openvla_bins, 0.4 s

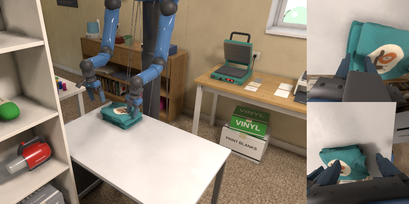R -348 -15 1464, 20 89 42, -80 -10 60, 93. L -132 70 1457, -16 82 55, -79 -44 42, 40. Base. Camera 823, 2 -88 -47

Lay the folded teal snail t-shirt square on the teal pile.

128 128 128 128 128 128 251 128 137 133 126 129 126 108 128 128 128
